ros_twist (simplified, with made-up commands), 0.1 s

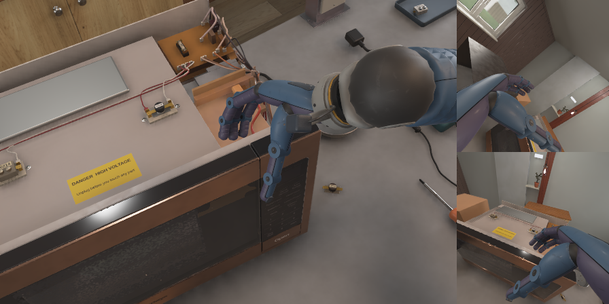R 708 -327 446, 33 42 -85, 79 -61 0, 97, tips 15 -20 141, 23 92 142, 6 92 142, -10 92 138. L 655 46 637, 65 -75 9, -76 -65 5, 116, tips 15 27 139, 23 -111 142, 6 -111 142, -11 -111 137. Camera 519 33 1037, 30 -50 -82, -90 -44 -6

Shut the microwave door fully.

right_twist: {linear: {x: 0.000, y: 0.000, z: 0.000}, angular: {x: 0.00, y: 0.00, z: 0.00}}
right_gripper: {position: 0.095}
right_thumb: {thumb_x: 0.001, thumb_y: 0.024, thumb_z: 0.005}
right_index: {index_x: 0.000, index_y: 0.000, index_z: 0.000}
right_middle: {middle_x: 0.000, middle_y: 0.000, middle_z: 0.000}
right_ring: {ring_x: 0.000, ring_y: 0.000, ring_z: 0.000}
left_twist: {linear: {x: 0.000, y: 0.000, z: 0.000}, angular: {x: 0.00, y: 0.00, z: 0.00}}
left_gripper: {position: 0.116}
left_thumb: {thumb_x: 0.000, thumb_y: 0.000, thumb_z: 0.000}
left_index: {index_x: 0.000, index_y: 0.000, index_z: 0.000}
left_middle: {middle_x: 0.000, middle_y: 0.000, middle_z: 0.000}
left_ring: {ring_x: 0.000, ring_y: 0.000, ring_z: 0.000}
